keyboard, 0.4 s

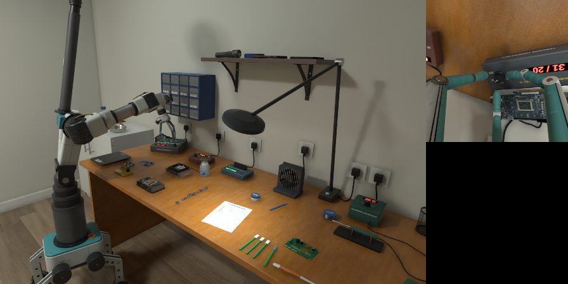R -284 557 1873, 30 95 9, -53 9 84, 39, tips 0 -26 200, 23 13 200, -23 13 200. Base. Camera 1415, 1 29 96, 100 -2 0

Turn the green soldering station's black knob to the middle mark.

> a1 r34 s61 q10 l4
